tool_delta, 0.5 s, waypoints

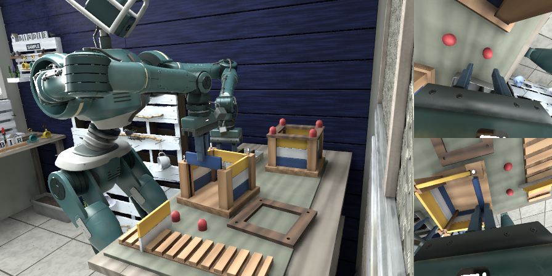R -29 279 818, 0 100 0, -58 0 -82, 7. L 54 386 1072, 0 100 0, -93 0 37, 43. Base. Camera 451, -2 27 96, 100 6 0

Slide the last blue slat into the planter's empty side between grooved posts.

R501500552500500500493 B500500500
